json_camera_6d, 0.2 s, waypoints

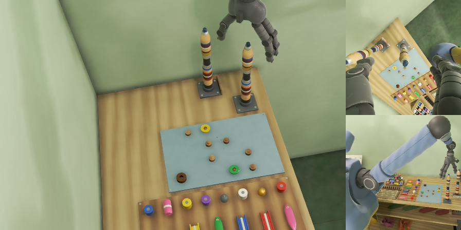R 222 -215 1294, 12 59 79, 82 39 -42, 149, tips 0 -87 178, 15 85 179, -15 85 179. Base. Camera 1220, -11 -59 -80
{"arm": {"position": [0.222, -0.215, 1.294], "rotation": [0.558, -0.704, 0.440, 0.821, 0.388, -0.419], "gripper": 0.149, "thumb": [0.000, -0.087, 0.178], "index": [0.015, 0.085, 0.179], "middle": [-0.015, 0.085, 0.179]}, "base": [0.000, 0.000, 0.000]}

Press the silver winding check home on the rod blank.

{"arm": {"position": [0.221, -0.212, 1.293], "rotation": [0.557, -0.704, 0.441, 0.821, 0.388, -0.419], "gripper": 0.131, "thumb": [0.000, -0.077, 0.177], "index": [0.015, 0.074, 0.177], "middle": [-0.015, 0.074, 0.178]}, "base": [0.000, 0.000, 0.000]}
